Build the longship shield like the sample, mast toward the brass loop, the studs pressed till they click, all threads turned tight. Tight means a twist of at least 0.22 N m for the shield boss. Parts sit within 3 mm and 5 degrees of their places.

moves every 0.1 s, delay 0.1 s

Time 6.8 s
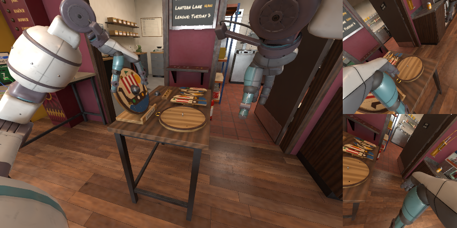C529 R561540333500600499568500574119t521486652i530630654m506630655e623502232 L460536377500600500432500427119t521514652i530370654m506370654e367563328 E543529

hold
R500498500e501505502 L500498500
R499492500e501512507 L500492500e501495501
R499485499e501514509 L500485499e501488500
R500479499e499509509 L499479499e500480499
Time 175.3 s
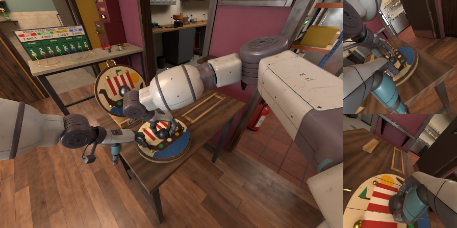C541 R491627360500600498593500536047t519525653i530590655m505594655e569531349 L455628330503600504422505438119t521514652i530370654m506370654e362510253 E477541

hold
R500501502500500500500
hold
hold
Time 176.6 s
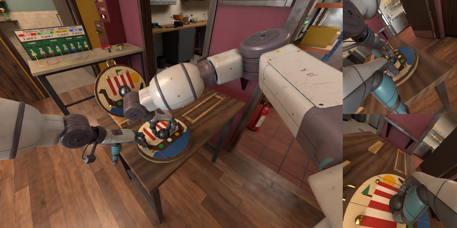C541 R491627360502600498577500564057t520520653i530595655m505598655e573526348 L455628330503600504422505438119t521514652i530370654m506369655e362510253 E477541

R500502499500442500500t501500500i499501500m501498499e546484490
R500500499500441501500e554485486
R500498500500441502500
R501501498500441502500i500499500e562492478
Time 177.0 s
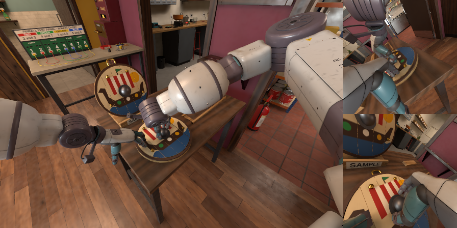C541 R490626359503600500506500600059t521519653i530598655m506597654e593519342 L455627330503600504422505438119t521514652i530370654m506369655e362509252 E477541

R502502498499442502500e556492477
R501500498499445502500e543487479
R500499500499449502500e525476484
R501503499498454501500
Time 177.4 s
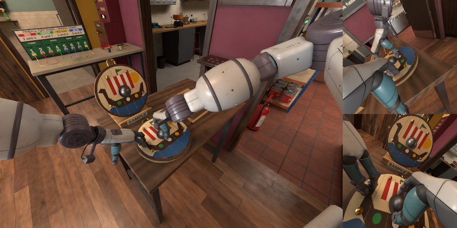C541 R490626358502600501432501574058t521519653i530597655m506597654e608513335 L455628330503600504422505438119t521514652i530370654m506370655e362510252 E477541

R500500502499467502500
R500498502499479502500e487474498
R501500501499485501500e493486499
R500500502499486500500e497494500
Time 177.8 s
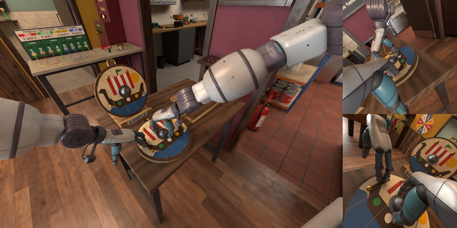C541 R491626358500600500407500538058t521519653i530597655m506597654e605503334 L455628330503600504422505438119t521514652i530370654m506369655e362509252 E477541

R501502502499487500500e498500501 Lm501506501
R500501502500486500500e500503501
R500501501500486500500
R500502500500485500500
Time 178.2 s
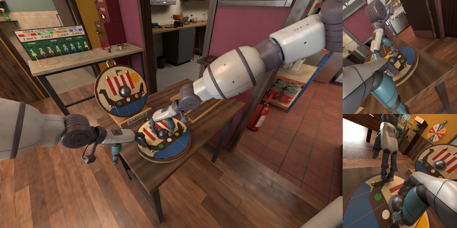C541 R491627358500600500402500519058t521519653i530597655m506597654e605505334 L455628330503600504422505438119t521514652i530370654m506370654e362510252 E477541

R500500501500482500500e525549500
R502501501499477500500 Lm500506502
R502501501499475500500
R501501500500475500500
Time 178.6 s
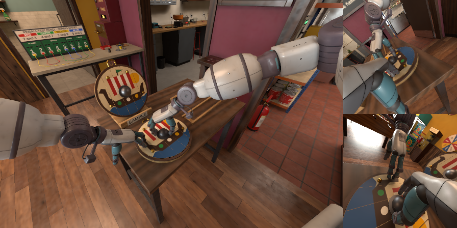C541 R491626358500600500400500491058t521519653i530597655m506597654e613523334 L455628330503600504422505438119t521514652i530370654m506370654e362509252 E477541

R499501500500471500500 Lm500505502
R500501501500462500500e482522511
R500502502499454500500
R500502502499448499500e456513520 Lm501506502
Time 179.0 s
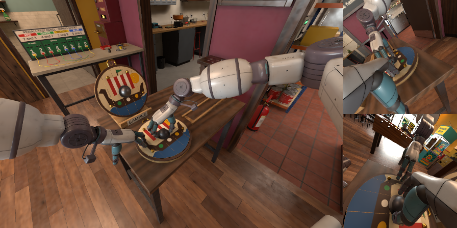C541 R491626358499600500411500454058t521519653i530597655m506597654e610531337 L455628330503600504422505438119t521514652i530370654m506369654e362509253 E477541

R500502502500444498500e447507521
R499500503501442499500e442501520
R499500503500442498500
R499502502501442498500e442496514
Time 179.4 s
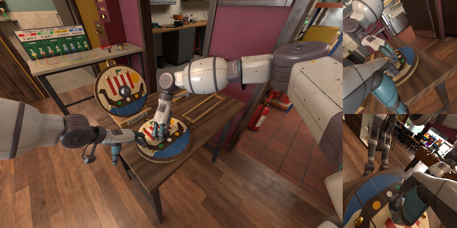C541 R492626358498600499478499402058t521519653i530597655m506597654e587535346 L455627330503600504422505438119t521514652i530370654m506370654e362509252 E477541

R499502503501442498500e447490510
R499501504502441498500e451483507
R499502503502443498500e460484504 Lm500505502
R498501503502452498500
